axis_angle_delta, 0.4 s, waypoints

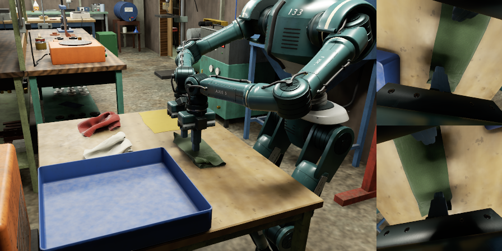R 440 -66 43, -1 -1 -100, 100 0 -1, 0. L 447 49 44, 0 0 -100, -100 0 0, 0. Base. Camera 873 958 518, -37 -85 -37, -92 40 2

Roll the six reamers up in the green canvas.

right position: -0.1 0.4 -0.7; rotation: 0.15 -0.14 0.98 0.4
left position: -0.1 -0.3 -0.9; rotation: -0.01 0.02 -1.00 0.6; gripper: 0.0
base: 0.0 0.0 0.0
